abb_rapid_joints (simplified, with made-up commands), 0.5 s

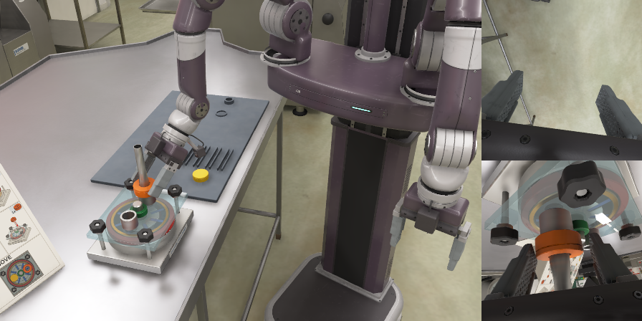R joints 19 26 63 87 -7 -41 0, 479 -317 938, 69 -16 -71, 22 98 0, 68. L joints 21 26 27 108 0 19 -22, 377 311 993, 0 0 -100, 0 100 0, 94. Torso joints 831. Base. Camera 1070 435 1630, -65 -51 -56, -60 80 -3
T_ROB_R: MoveAbsJ [19.5,25.9,63.1,87.4,-7.2,-41.2,0.4], v10, fine, tool0;
T_ROB_R: g_MoveTo 67.8;
T_ROB_L: MoveAbsJ [21.3,26.5,27.2,107.6,0.2,18.8,-21.5], v10, fine, tool0;
T_ROB_L: g_MoveTo 94.0;
Set_torso [830.6];
Set_base [0.0,0.0,0.0];

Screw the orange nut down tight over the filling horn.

T_ROB_R: MoveAbsJ [37.1,41.5,43.1,82.1,-84.9,-42.2,18.7], v200, fine, tool0;
T_ROB_L: MoveAbsJ [21.2,26.5,27.2,107.6,0.1,18.8,-21.3], v10, fine, tool0;
